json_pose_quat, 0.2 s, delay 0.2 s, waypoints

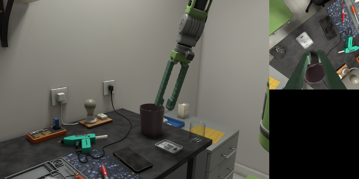R 527 188 184, 22 13 -97, 47 85 22, 27. Camera 16 879 441, 69 -69 -23, -71 -71 2
{"arm": {"position": [0.527, 0.188, 0.184], "rotation": [0.089, 0.256, 0.958, 0.094], "gripper": 0.027}}

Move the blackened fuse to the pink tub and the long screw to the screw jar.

{"arm": {"position": [0.524, 0.173, 0.093], "rotation": [0.214, 0.019, 0.974, -0.065], "gripper": 0.025}}
